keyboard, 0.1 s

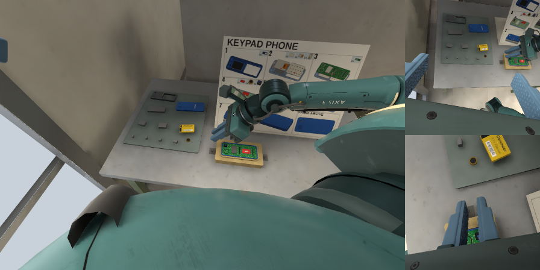R 41 415 324, -58 81 10, 18 0 98, 13. L -240 68 167, 27 68 68, 94 -3 -35, 110. Base. Head -25 52. Camera 487, 0 79 62, 100 0 0

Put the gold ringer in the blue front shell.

R> a19 w6 e1 z11
